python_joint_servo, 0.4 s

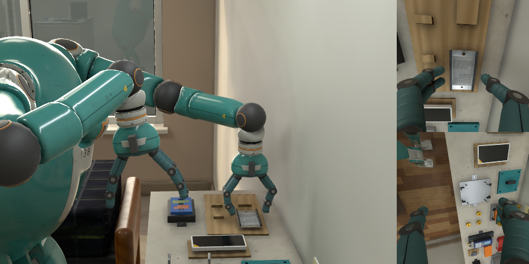R joints 42 85 -13 143 90 -99 66, 319 -297 986, 16 -4 -99, 99 -1 16, 126, tips 0 -75 146, 12 74 147, -12 74 147. L joints 86 10 -55 50 -117 92 53, 552 -44 846, 1 0 -100, 100 2 1, 68, tips 0 43 145, 12 -42 146, -12 -42 146. Torso joints 466. Camera 405 -1263 1391, 2 96 -27, 100 -1 1
right.servo_j([0.736, 1.479, -0.233, 2.488, 1.571, -1.736, 1.161])
right.gripper.move(0.126)
right.move_thumb(0.000, -0.075, 0.146)
right.move_index(0.012, 0.074, 0.147)
right.move_middle(-0.012, 0.074, 0.147)
left.servo_j([1.503, 0.167, -0.967, 0.867, -2.041, 1.604, 0.932])
left.gripper.move(0.068)
left.move_thumb(0.000, 0.043, 0.145)
left.move_index(0.012, -0.042, 0.146)
left.move_middle(-0.012, -0.042, 0.146)
torso.move(0.466)

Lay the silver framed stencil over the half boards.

right.servo_j([0.738, 1.478, -0.234, 2.489, 1.571, -1.736, 1.162])
left.servo_j([1.490, 0.145, -0.983, 0.817, -2.047, 1.573, 0.910])
left.gripper.move(0.058)
left.move_thumb(0.000, 0.036, 0.145)
left.move_index(0.012, -0.035, 0.146)
left.move_middle(-0.012, -0.034, 0.146)
